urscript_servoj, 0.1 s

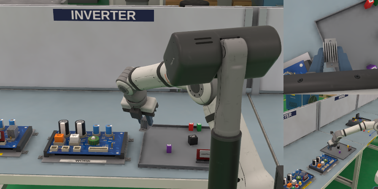R joints -33 29 84 -34 54 75, 656 269 882, 48 -23 -85, -42 -91 0, 25. Torso joints 277. Camera -789 309 1578, 92 -2 -38, -2 -100 0
servoj([-0.5803, 0.5069, 1.4603, -0.5949, 0.9458, 1.3130])
rq_move(197)
set_torso([0.277])

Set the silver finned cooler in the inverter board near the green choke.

servoj([-0.6469, 0.4740, 1.4864, -0.5612, 0.9022, 1.2068])
rq_move(255)
